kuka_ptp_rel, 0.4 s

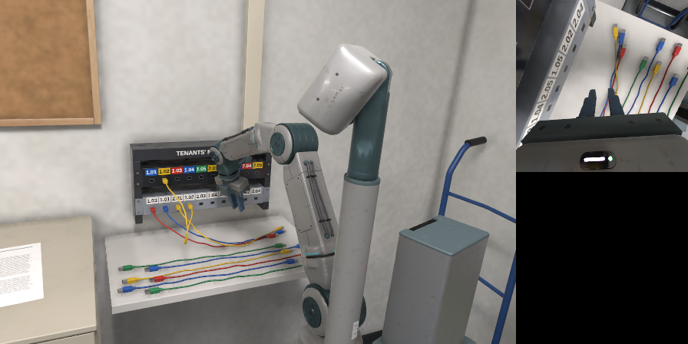R joints 11 27 6 86 -26 63 83, 617 -139 135, 8 -35 -93, -97 -22 0, 22. Torso joints 372. Base. Camera -416 627 660, 74 -61 -30, -62 -78 5

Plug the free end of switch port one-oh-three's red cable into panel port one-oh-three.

PTP_REL {A1 1.59, A2 4.77, A3 -4.80, A4 -0.07, A5 -1.69, A6 0.64, A7 15.47}
